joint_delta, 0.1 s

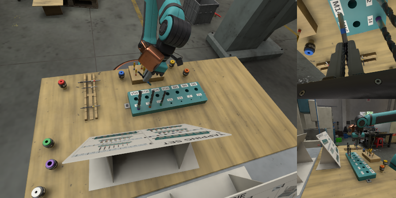R joints 21 -22 120 -20 80 86, 382 -205 145, -9 -33 -94, 97 -25 0, 7. Camera 751 -438 627, -46 33 -83, 45 89 11

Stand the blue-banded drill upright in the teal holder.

R375523482394556633493
